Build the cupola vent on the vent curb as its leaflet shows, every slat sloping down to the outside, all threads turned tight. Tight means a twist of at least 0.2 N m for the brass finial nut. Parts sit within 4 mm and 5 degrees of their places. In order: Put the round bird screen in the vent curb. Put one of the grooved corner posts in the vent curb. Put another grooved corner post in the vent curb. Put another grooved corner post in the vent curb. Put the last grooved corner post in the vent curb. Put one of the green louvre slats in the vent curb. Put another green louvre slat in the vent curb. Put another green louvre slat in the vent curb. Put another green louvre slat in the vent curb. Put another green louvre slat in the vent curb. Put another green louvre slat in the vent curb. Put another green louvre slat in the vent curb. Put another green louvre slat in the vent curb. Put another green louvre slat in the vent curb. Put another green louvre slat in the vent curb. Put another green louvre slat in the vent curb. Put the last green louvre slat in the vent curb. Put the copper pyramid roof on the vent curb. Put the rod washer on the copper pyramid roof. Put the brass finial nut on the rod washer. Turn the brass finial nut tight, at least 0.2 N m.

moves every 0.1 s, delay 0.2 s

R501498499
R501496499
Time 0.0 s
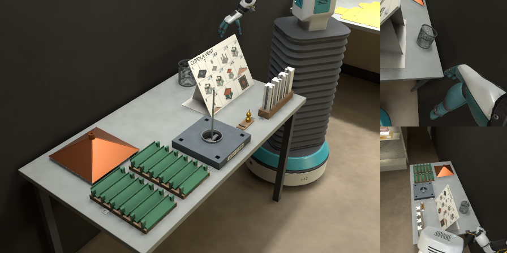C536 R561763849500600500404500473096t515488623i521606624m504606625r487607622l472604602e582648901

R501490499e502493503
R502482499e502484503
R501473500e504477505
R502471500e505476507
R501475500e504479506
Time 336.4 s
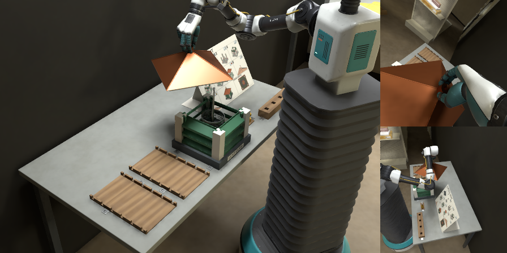C536 R505696657501600500451501413017t515531624i524561625m506565625r489543556l478541551e567696714

R533497477500476500500
R531500481500478500500
R528505483499480500500
R523513487499483501500
R517520490499487501500
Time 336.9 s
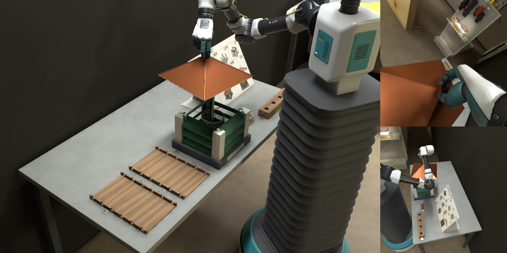C536 R521697646501600501490501401017t515531624i524561625m506565625r489543556l478541551e566699710

R512527494500492500500
R507532496
R504534498500499500500
R502530498
R501523499
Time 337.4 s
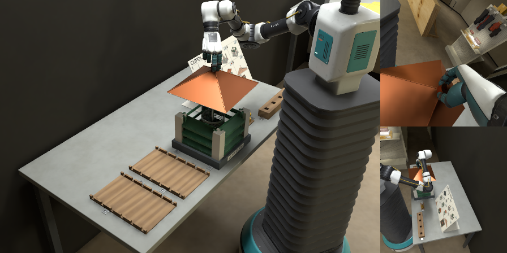C536 R527712642500600500507500400017t515531624i524561625m506565625r489543556l478541551e573707711

R501516499
R501509499
R502504498
hold
hold
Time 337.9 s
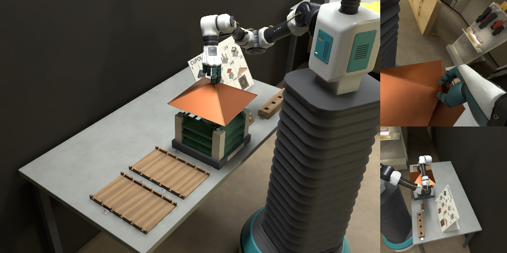C536 R527723643500600500507500400017t515531624i524561625m506565625r489543556l478541551e578712710

R501496499
Ri496482493m500480489
hold
hold
hold
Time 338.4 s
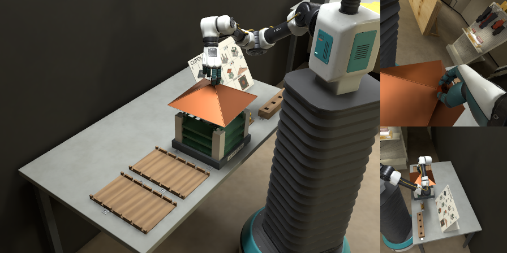C536 R527724642500600500507500400017t515531624i523561625m507565625r489543556l478541551e578712710

R502498499500501500500t505534484i497483493m497481490
R502499500500503501500
R502501500500504501500
R502502500t508535484i499484493m499479488
R501503500499502500500t507536483i499483493m500478488
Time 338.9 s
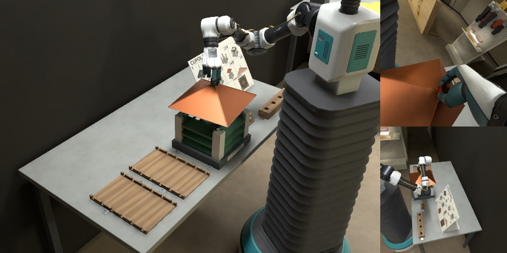C536 R527725643499600500504500400017t513531624i522561625m505565625r489543556l478541551e579712712

R501503499
R501503499t504538481i497481492m501478488
R501502499i497481492m498480489
R501500499
Rm502477487
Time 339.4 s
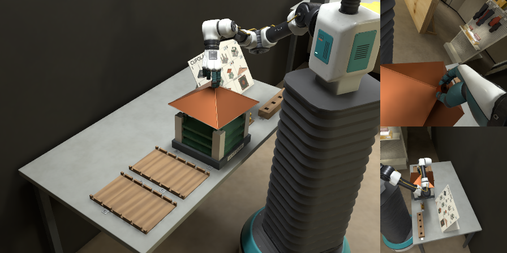C536 R528728643500600499502499400017t516531624i522562625m503563624r489543556l478541551e581712712

R501497499t501539480m499479488
Rt501538481m498480489
hold
Rt504537482i499483494m496480490
hold
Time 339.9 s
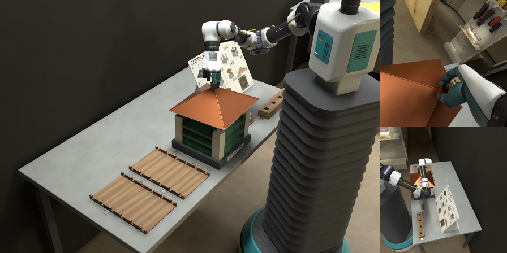C536 R528729643500600499502499400017t515531624i522561625m510565625r489543556l478541551e582713712

Rt507536483i498485494m495480490
R500497499501501501500t508534484m498478489
R500499499501501502500t508533485
R501502499500501503500m497480489
R501503499500501503500i498486494m495481490
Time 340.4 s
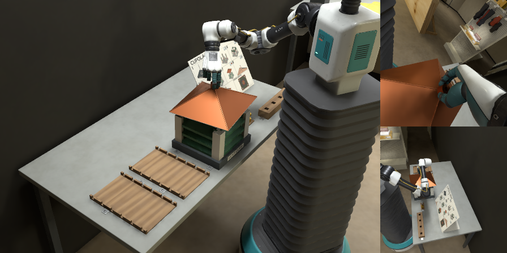C536 R528729643499600499501499400017t514531624i523560625m509565625r489543556l478541551e582713712

R502504499501502503500t505533485
R501504498501502503500t506533485m498479489
R501504498501502503500t506535483i497484493m498478488
R501504499501501503500t505538481i497483493
R501502498500501502500t504539480i497482493m498478488
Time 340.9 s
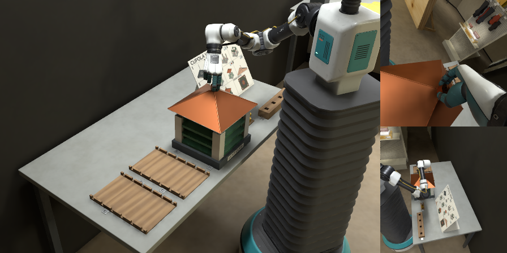C536 R528732643494600500499500400017t516531624i523561625m508565624r489543556l478541551e585715713

R500499499m504477487
Rt502539479i499480492m506477486
Rt499536481
Rt493534482i497478490m503478487
Rt489532484m502479488
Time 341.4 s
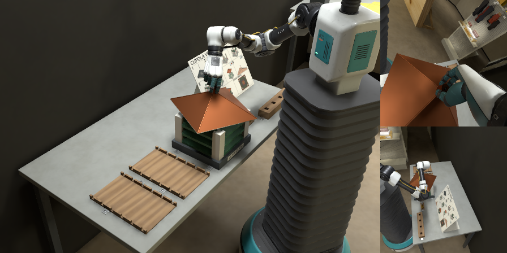C536 R528734643492600500497500400011t525536623i524562625m502561623r489543556l478541551e587716713

Rt489531484i495480491m501481489
Rt491531484i498482493m500480489
Ri499484494m501479488
Rt496532484m505477487
hold
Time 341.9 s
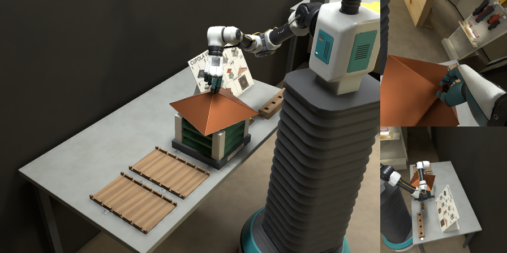C536 R529734643492600500497500400013t517534623i522558624m500564624r489543556l478541551e587716713

R498496499500499501500t496532484i499488495m506476486
R498496499500498501500t495532484m504477487
R499496499501497501500
R498496499501497500500t496532484i498490496m501477488
R497496498500497500500t499532485i498492497m503476487
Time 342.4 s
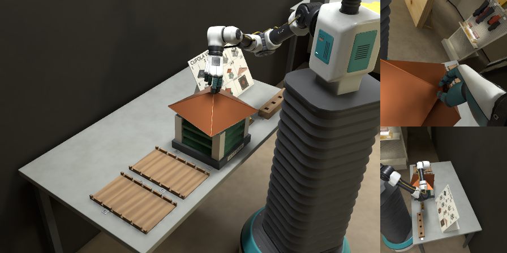C536 R528734643492600500499500400013t515533623i523557624m504565625r489543556l478541551e587715713

R497496498500497501500
R498496498500497501500
R498496499500497500500t498532485m499477489
R497496498500497500500t501531485i498494497m499478489
R496496498501497501500t503531486i498496498
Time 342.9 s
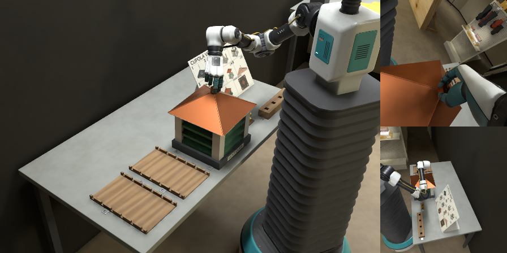C536 R529734643492600500505500400013t510532623i523554623m507566625r489543556l478541551e586716712

R496496498501498501500t504530487i499498499m501477489
R496496498500497501500t504530487i499497499m497478490
R496496498500497501500
R496496497500497501500t507530487i499499499m496479490
R496496497500498501500t507529487m497477489
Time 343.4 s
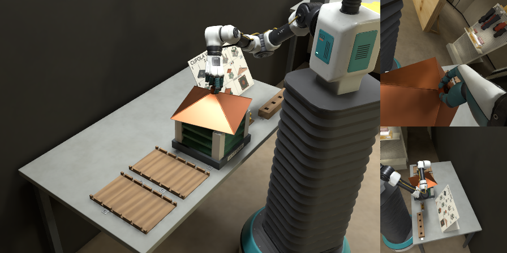C536 R529734643493600500510500400013t508533623i523553623m510567625r489543556l478541551e585716711

R496496497500497501500
R497496497500497501500t506533485i498494498m497474488
R497496497500497501500t505535484i498491498m499473487
R498496497500497500500t504536483i498490497
R497497498500497500500
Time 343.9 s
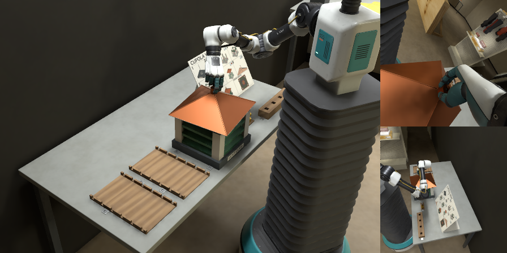C536 R529734643492600499515500401014t514533624i523556623m508567625r489543556l478541551e584716710

R497497498500497501500t502534484i499492496
R497497498500497501500t500531486i499493497
Rt498530487
R498496498500498500500t496529487m502476487
R498496499500497500500t495528488
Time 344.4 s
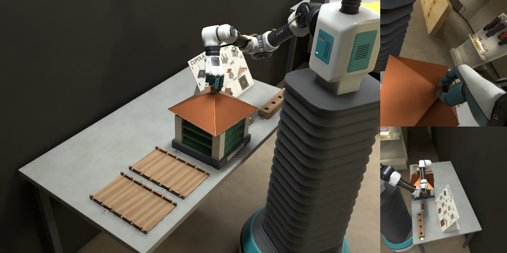C536 R528734643492600498521500402012t518533624i523556624m502564625r489543556l478541551e583717709

R499497499500496501500t494528488m501478489
R498497499500497501500t495528488i498494498m496483492
R498497499500497501500t496526489i499496498m495485493
R496497498500497500500t497525490i499499500m497482492
R496497498501497500500
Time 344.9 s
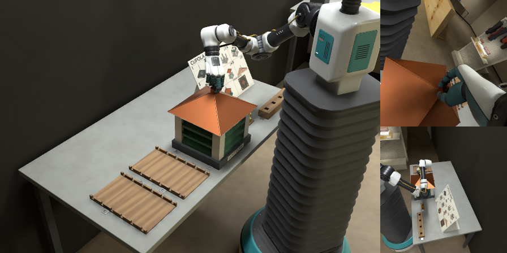C536 R529734643492600498525500403012t515532624i522554624m508564625r489543556l478541551e582717708

Rt497526489i500497499m498480491
R496497497500498501500m499480490
R496497497500497501500
R497497498500497500500
R497497498500497500500t496525490m497481491
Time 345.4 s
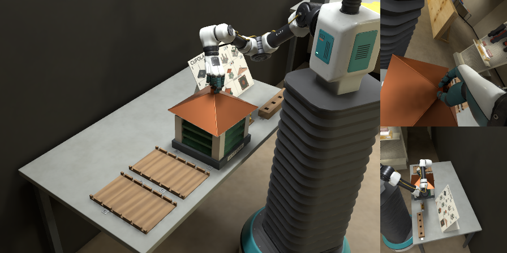C536 R529734643492600498530500405012t516533624i523556624m508565625r489543556l478541551e581718706

R497497498500497501500
R497497497500497501500
hold
R497497497500498500500
hold
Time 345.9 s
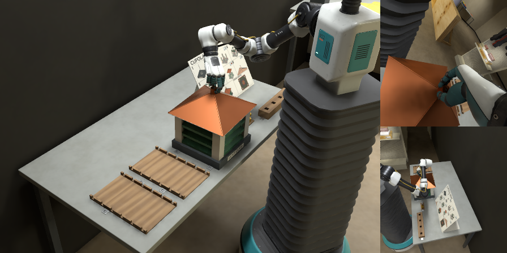C536 R529734643492600497535500406013t516533624i523555624m510564625r489543556l478541551e580718704

Ri499498499
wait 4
R497497497500501501500
R497497497500502501500
R497497497500503500500t497526489i500499500m496480490
R497497497500503500500
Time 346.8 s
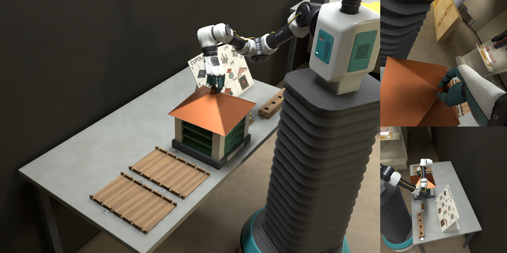C536 R529734643492600498536501407013t516533624i523556624m510565625r489543556l478541551e580719704

hold
R498497498500502501500
R498497498500502501500
hold
R497497497500501500500
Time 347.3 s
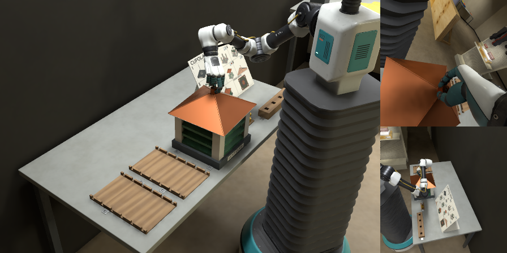C536 R529734643492600498532501405013t516533624i523556624m511564625r489543556l478541551e581718706

hold
Rt497525489i500500501
hold
hold
Rt497524491i500499499m495481491
R498497498500501501500t497522491m495483492
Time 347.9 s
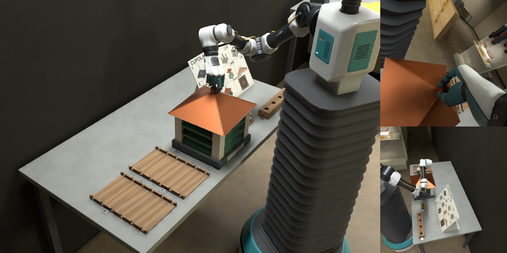C536 R529734643492600498531501405013t516532624i523557625m511564625r489543556l478541551e581718705

R498497498500502501500t497522492i500500499
R497497498500502500500m496481491
R497497497500502500500t497525490i500499500m497480490
R497496497500502500500t497526489i499497499m497479489
R497496498500502501500
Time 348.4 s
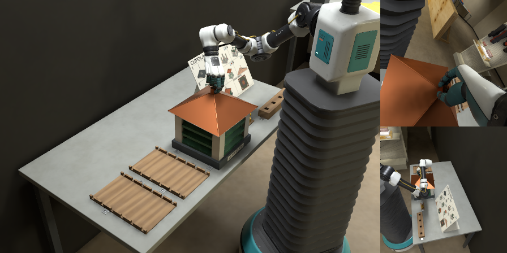C536 R529734643492600498529500404013t517533624i523557624m508565625r489543556l478541551e581718706

Rm497479489
hold
Rt495526489m499478489
Rt494526488
Rm499478488
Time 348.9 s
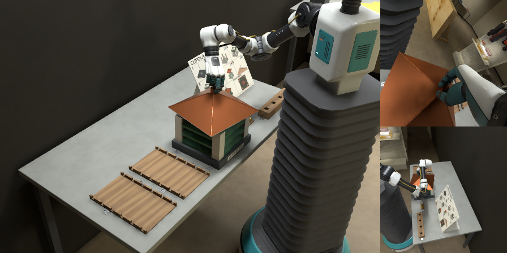C536 R529734643492600498528501404012t518534624i523557624m506565625r489543556l478541551e582718707

Ri500497499
hold
Rt495526489i500499500m494478489
R497497498
R497499497t497525489i500501500m493479489
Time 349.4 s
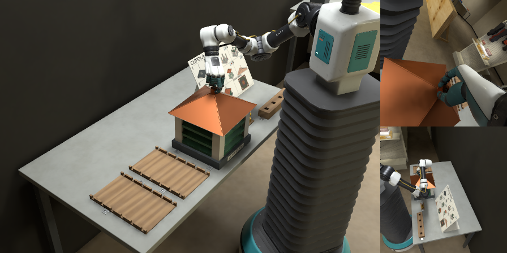C536 R529734643492600498528501404012t515533624i523556624m512565625r489543556l478541551e582718707

R497500497t498524490m493480490
R497501497
R495501497t501524490i498491496m499481491
Rt499526489i498489496m501480491
Rt494526488i498491496m501478489
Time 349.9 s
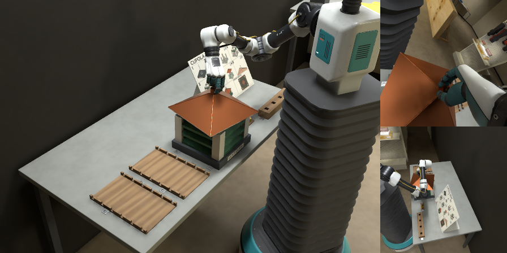C536 R529735643492600498528501404011t518535624i523557624m504565625r489543556l478541551e582718706

Rt492527487i498492497m501478489
Rt491527487
Rt491526488i499494498
R495496498t490524489i500497499
R495495498t499525488i499494497m506484494
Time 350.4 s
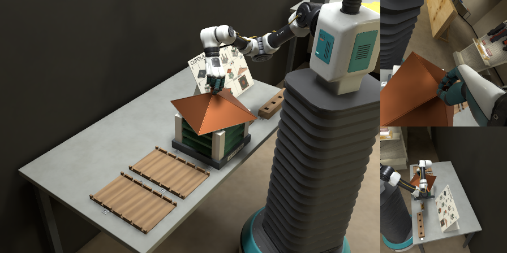C536 R529735643492600498528501404004t520538623i522551622m499563624r489543556l478541551e582718706

R495493497t499524489
R495492497t498521490i499495498m506484494
R496493498t494514494m503484494
R497494498t493509496i499496499m502485494
Rt492505498i499496498m500487494
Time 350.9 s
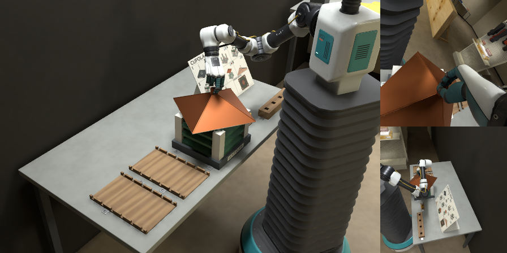C536 R529734643492600498528500404000t526547620i523553624m505564626r489543556l478541551e582718707

Rt491502499i499497499m500489495
Rt491500500i499498499m500491496
Rt490498501i500498500
Rm500492497
hold
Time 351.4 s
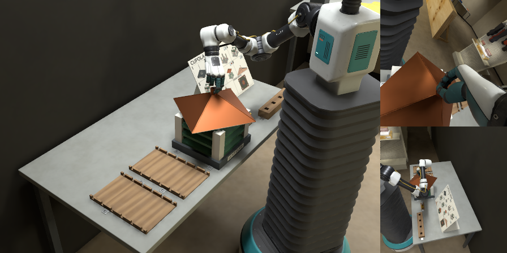C536 R529734642492600498528500404000t526545621i523555624m506563626r489543556l478541551e582718707

Ri499498499
Rt490498501i499499499
Rt490497501m500493497
R496500501t492495502i500501500m500495498r500500501
Rt490487503i501509501m501502499r500499504l500500501
Rt489477503i501517501m501510499r501498508l501498506
R496498500t489474503i501519501m500512499r500499505l501498507
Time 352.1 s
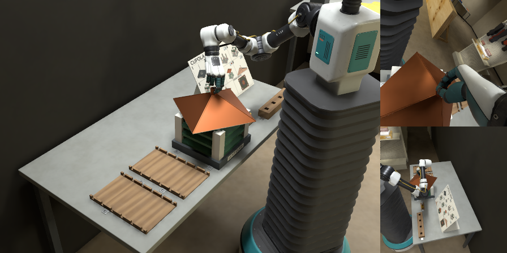C536 R529734642492600498528500404001t526544621i523556625m506563627r490542556l478541551e582718707

Rt491479500i500513500m500511499
Rt497490500m500506500r500500502l500499504
Rt499497500m500502500l500500502
Rt500501500r500500502
R501499499500501499500r500500502
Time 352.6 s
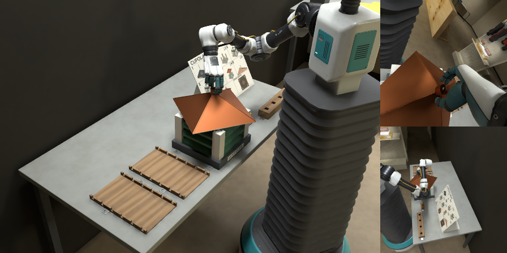C536 R527734643492600498527501404047t514515624i524576625m506577625r490541563l479539559e581718706

R499498499501504496500
R497498498501509495500
R497498498501514494500
R498499499500519495500
R500499499500524498500
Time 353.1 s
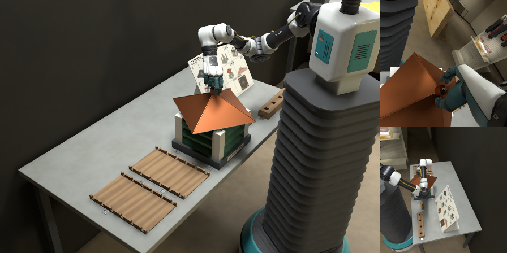C536 R527734643497600499519500402045t515517624i524576625m506577625r490541566l479539560e581718705

R501500499500527500500
R502500499500529501500
R501500499500528501500
R501501498500526500500
R500503498500519500500
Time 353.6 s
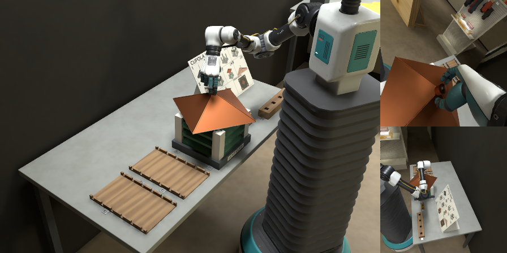C536 R527734643500600500473500404045t515517624i524576625m506577625r490541566l479539560e589717713

R500504498500510500500
R500503499
R500501499500501500500
hold
hold
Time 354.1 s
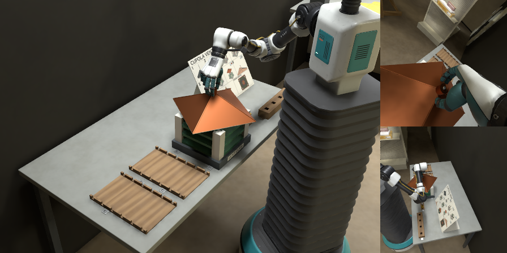C536 R527736643500600499452500412045t515517624i524576625m506577625r490541566l479539560e592720711

R501499498
hold
R500500498
hold
hold
R500499498
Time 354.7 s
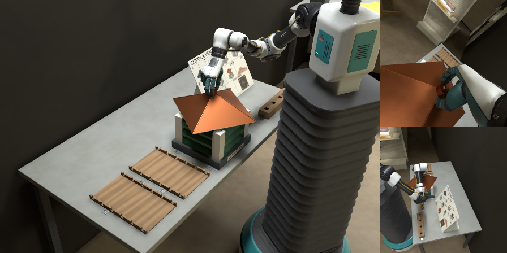C536 R527736643500600499452500412045t515517624i524576625m506577625r490541566l479539560e593721711

hold
hold
Rt500506500i500494500m500494500
Rt500512500i500488500m500488500
Ri500488500m500488500
Rt500511500i500488500m500487500
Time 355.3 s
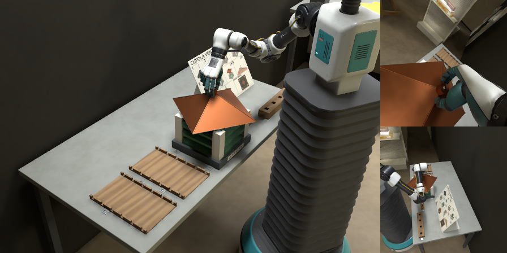C536 R527736643500600499452500412040t515519624i524574625m506574626r490541566l479539560e593721710

Rt500509500i500494500m500494500
Rt501500499i500499499m500499499
Rt502516495i498492497m500492496r500500499l500500499
Rt504532486i497484493m499484491r500500497l501500497
Rt505542479i497478491m499479489
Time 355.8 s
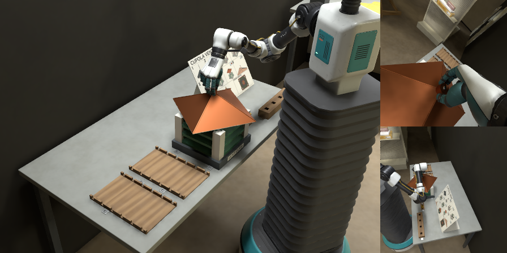C536 R527736643500600499452500412021t515528624i524564625m506564626r490541565l478539560e593721710

Ri497478491r500500497
Rt505541479i496477491m499478489r500500497l501500498
Rl501500498
Rr500500497l500500498
R500497498i496475489m505487493l500500498
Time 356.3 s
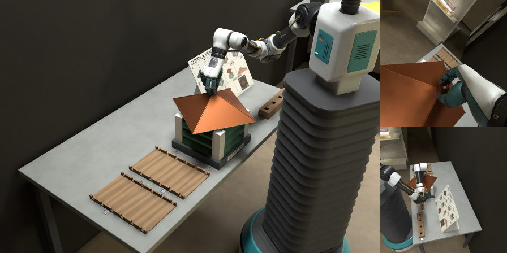C536 R527736643500600499452500412015t515531623i524564626m500557623r490541561l479539556e593721710

R500496498501499500500t505539480r500501497l500500498
R500495498501497500500t504538481m505487493l500501498
R500494498500495500500t503536482m503487493r500501498l500501498
R501494498500492500500t503535483i499474489m502488494r500501498
R502494497500490501500t504533485i500474490m501490495l500501499
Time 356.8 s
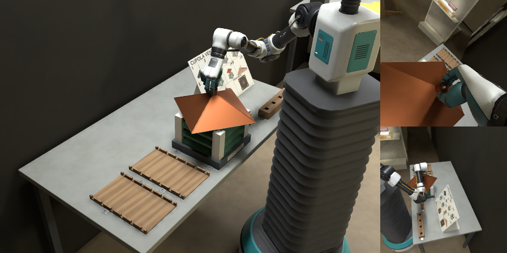C536 R526736643500600500455500411015t514532623i521566626m505557624r490541558l479540553e592720711

R502494497500489501500t502532485m501491495r499501499l500501499
R503495497500488500500t501531486i498475490m501492496r499501499
R504495497500488500500t501529487i494477491m500495497l500501499
R504495497500488500500t504527489i493480492m500495497
R503496498500488500500t508524491
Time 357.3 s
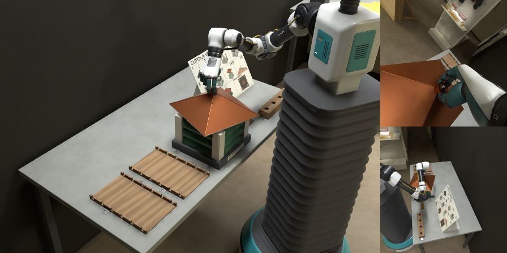C536 R526736643500600500473500404013t509533622i525564626m506557624r490543556l478542551e588718711

R502496499500488500500t511523492
R502496499500489500500t512522492i497481493
R503496499500489500500t511523491m500494497
R503496499500489499500
R503496499500489499500t510525490i498479492
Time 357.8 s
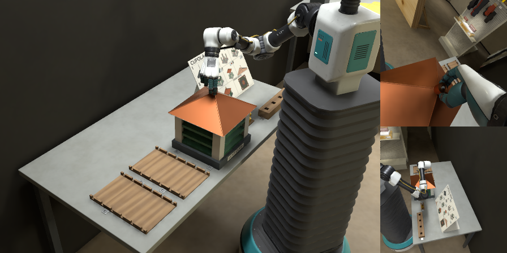C536 R526736642499600500493500400013t510533623i523564626m506557623r490543556l478542551e585718709

R504496499500490500500t510526489i498478491
R504496499500492500500
R504496499501494500500
R505497500501496500500i497477491m499497499
R505497500
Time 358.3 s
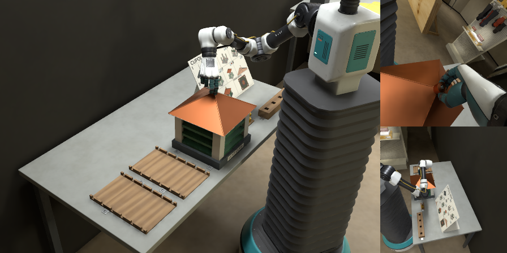C536 R525735642500600499506499400013t513532623i524565626m506555623r490543556l478542551e583718706

hold
Rm500499500
hold
Rt509525490
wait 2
Rt505513496i497488496m501500500
Rt499500500i500499500m499500500
Rt500498500i500502500m500502500
R504497500500499500500t500496500i500504500m500504500
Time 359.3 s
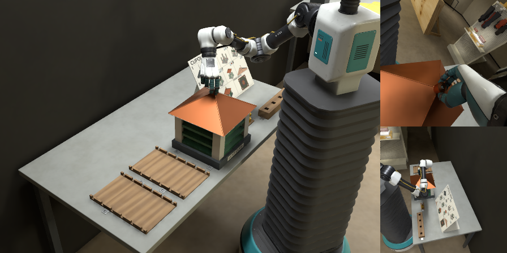C536 R526735642500600500509500400014t513532623i526565626m506556623r490543556l478542551e582719705

Rt502491500i500510499m501513500r500499502l500499501
Rt503490500i499508499m501514500r501497503l501497503
Rt502493501i498504500m501515501r500498506l500499504
Ri498499500m501507501r500499504l501498504
Rt500500501m500501501r500500503l501499506
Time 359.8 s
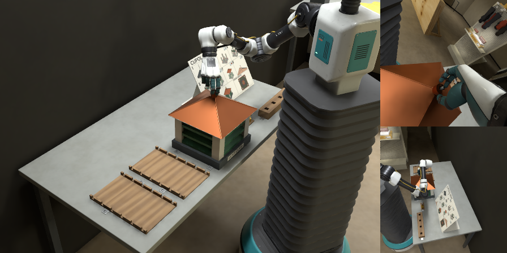C536 R526735643500600500510500400035t514522624i526574625m506570624r490541558l478540553e582719706

R501501499m500498501r500501504
R501502498t501501500
Rr500500503
R501500499m500499500
R501500499r500499501
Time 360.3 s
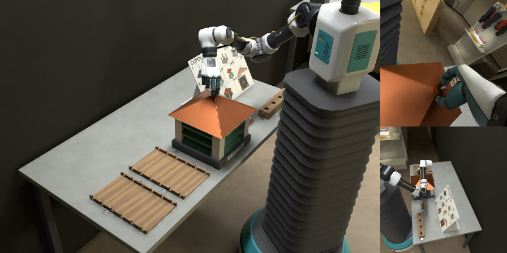C536 R527736642500600500510500400037t515521625i524573625m506573626r490541564l479539559e582719705

R501500499r500500501
hold
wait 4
R500499500
hold
hold
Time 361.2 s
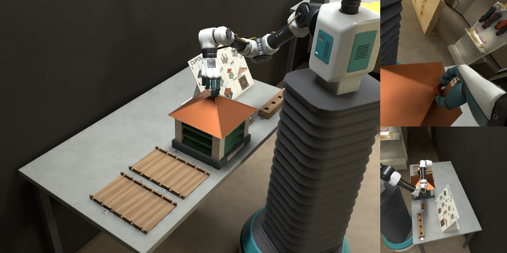C536 R527736643500600500510500400036t515521625i524573625m506572626r490540566l479539559e583719706

hold
R501493499t500496500i500504500m500504500
R502487499
R502476499500501500500
R502469499
R501471499
